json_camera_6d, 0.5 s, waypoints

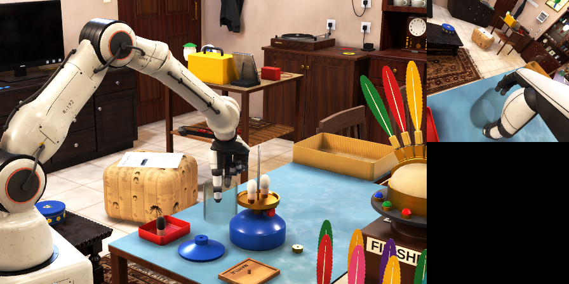R 22 135 1871, -1 96 29, 15 -28 95, 97, tips 22 5 177, 34 123 178, 9 123 178, -14 57 94, -31 56 85. Camera 1549, 0 -96 -29
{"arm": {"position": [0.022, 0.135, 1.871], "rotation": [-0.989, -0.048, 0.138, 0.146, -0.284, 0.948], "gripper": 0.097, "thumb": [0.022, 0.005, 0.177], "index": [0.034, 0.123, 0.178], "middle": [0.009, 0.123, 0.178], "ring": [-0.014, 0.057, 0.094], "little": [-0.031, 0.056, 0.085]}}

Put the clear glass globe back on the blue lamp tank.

{"arm": {"position": [0.022, 0.115, 1.866], "rotation": [-0.989, -0.049, 0.138, 0.146, -0.284, 0.948], "gripper": 0.079, "thumb": [0.022, 0.023, 0.177], "index": [0.033, 0.114, 0.178], "middle": [0.009, 0.114, 0.177], "ring": [-0.014, 0.057, 0.086], "little": [-0.029, 0.057, 0.078]}}
